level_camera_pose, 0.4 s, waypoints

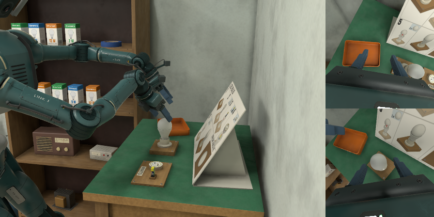R -1 394 1242, 47 79 40, 64 1 -77, 76. L 32 372 1425, 60 80 -1, -2 0 -100, 64. Base. Camera 544, 0 28 96, 100 0 0
R500598561547579540564501423076 L508593606560580499498500400064 B500500500

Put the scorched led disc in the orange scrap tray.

R502609565547578540564501423072
